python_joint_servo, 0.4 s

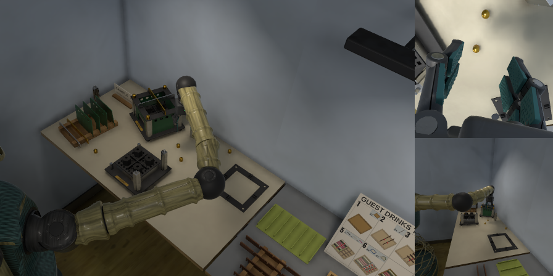R joints 115 73 72 90 -83 -96 6, 707 -618 971, -1 1 -100, 17 -99 -1, 60. Torso joints 535. Base. Camera -675 -596 2332, 69 -7 -72, -2 -100 8
arm.servo_j([2.003, 1.282, 1.259, 1.563, -1.443, -1.681, 0.098])
arm.gripper.move(0.060)
torso.move(0.535)
base.move(0.000, 0.000, 0.000)

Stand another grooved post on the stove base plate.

arm.servo_j([1.966, 1.180, 1.249, 1.364, -1.439, -1.642, 0.272])
